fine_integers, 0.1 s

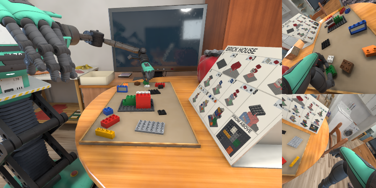R 498 -117 240, 0 0 -100, 100 -1 0, 96, tips 15 -12 123, 21 106 124, 4 107 126, -13 107 122, -28 104 102. L 402 596 25, 1 -1 -100, -71 71 -1, 8, tips 18 -30 106, 18 -63 107, 6 -44 70, -10 -40 62, -21 -39 56. Base. Camera 778 -288 287, -40 85 -34, 91 42 -3
49797,-11677,24029,-22253,-22120,4,9600,1501,-1205,12305,2109,10566,12423,394,10685,12556,-1252,10671,12162,-2813,10437,10222,40161,59552,2477,-12035,28970,-152,802,1755,-3018,10562,1811,-6281,10669,619,-4359,6983,-959,-4016,6172,-2077,-3906,5580,0,0,0

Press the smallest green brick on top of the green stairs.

49793,-11717,24009,-22252,-22119,0,9600,1492,-1200,12307,2112,10562,12425,391,10667,12559,-1256,10666,12164,-2816,10434,10224,40391,58966,6735,-11910,29025,-153,0,1755,-3418,10462,1811,-5881,10569,619,-4359,6683,-959,-4016,5872,-2077,-3906,5380,5,5,2
